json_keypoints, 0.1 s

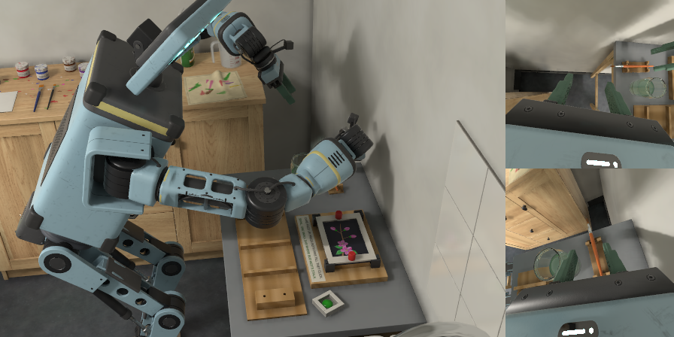R 627 -10 93, -10 71 -70, 99 -1 -14, 48. L 536 213 183, 55 -10 -83, -17 -99 1, 60. Base. Camera 285 -1507 1160, 6 81 -58, 99 -10 -4
{"right": {"points": [639.1, -95.0, 177.6, 593.4, -10.1, 98.3, 661.1, -10.5, 88.4]}, "left": {"points": [469.5, 225.4, 282.6, 528.8, 173.9, 183.4, 542.5, 253.0, 183.0]}, "base": [0.0, 0.0, 0.000]}

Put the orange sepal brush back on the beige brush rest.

{"right": {"points": [635.3, -105.6, 220.4, 589.8, -18.8, 140.3, 668.7, -25.0, 128.8]}, "left": {"points": [469.4, 225.5, 282.4, 528.7, 174.0, 183.2, 542.4, 253.1, 182.8]}, "base": [-0.1, -0.1, 0.000]}
